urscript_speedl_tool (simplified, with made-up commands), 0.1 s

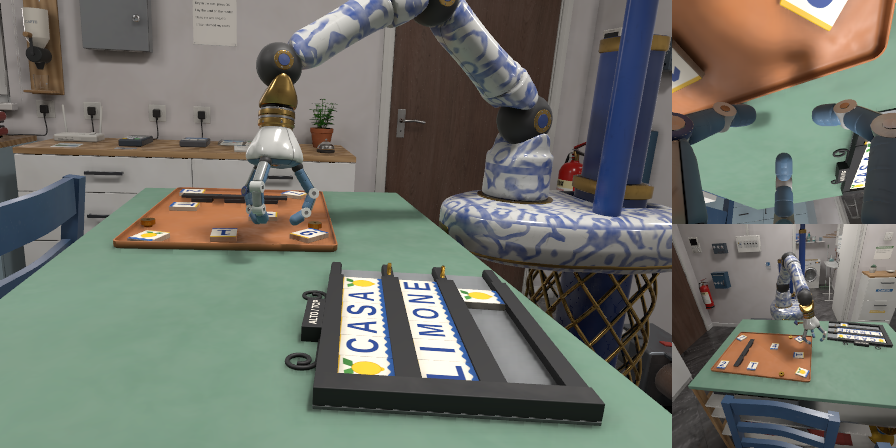R -95 201 817, 0 96 -26, 71 -18 -68, 57, tips 0 -37 138, 32 18 138, -32 18 138. Base. Camera 259, 1 24 97, 100 -4 0

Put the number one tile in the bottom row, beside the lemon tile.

speedl(in_tool([-0.027, -0.249, -0.032, -0.11, 0.02, -1.01]), a=5)
rq_move(151)
set_thumb([0.000, 0.000, 0.000])
set_index([0.000, 0.000, 0.000])
set_middle([0.000, 0.000, 0.000])
set_base([0.000, 0.000, 0.00])
